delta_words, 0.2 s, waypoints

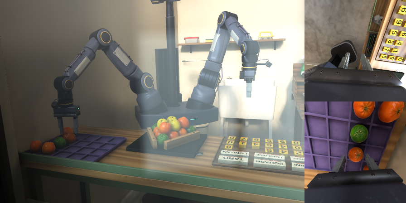R -410 377 1254, 0 100 0, -99 0 15, 61. L 463 261 1348, 0 100 0, -30 0 -95, 36. Base. Camera 443, -1 20 98, 100 5 0

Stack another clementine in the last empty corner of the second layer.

R left 1 down 27 close 4 L right 0 tipaway 0 B500500500
